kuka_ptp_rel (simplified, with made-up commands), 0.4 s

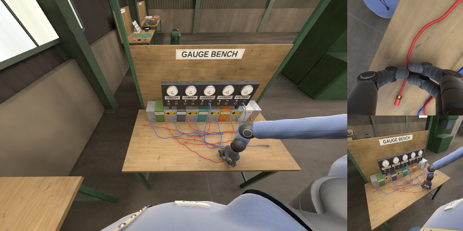R joints 74 73 -120 124 -53 -31 114, 425 -461 4, 3 -5 -100, 95 33 1, 0, tips 0 -4 159, 15 15 159, -15 15 159. Torso joints 918. Base. Camera 133 -21 883, 67 -9 -73, -14 -99 -1

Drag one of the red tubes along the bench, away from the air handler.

GRIP(23.1)
SET_thumb({thumb_x 0.0, thumb_y -19.8, thumb_z 3.2})
SET_index({index_x 0.0, index_y 8.7, index_z 2.5})
SET_middle({middle_x 0.0, middle_y 7.9, middle_z 1.9})
